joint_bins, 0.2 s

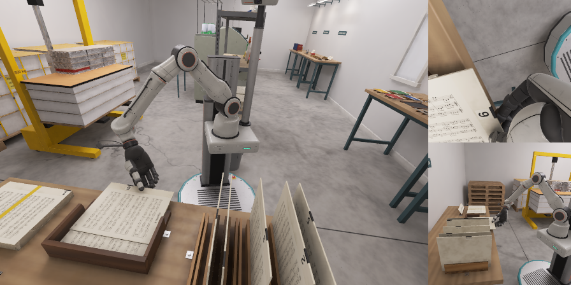R joints 69 39 100 -108 -74 -99, 474 -425 31, 91 38 -15, -20 11 -97, 3, tips 20 56 176, 30 78 178, 6 83 177, -18 77 173, -39 79 155. Torso joints 453. Camera 1087 -243 616, -85 15 -51, 14 99 5

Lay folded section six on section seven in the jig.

128 127 129 126 129 132 11 128 125 128 128 130 128 128 130 128 128 129 128 128 129 128 128
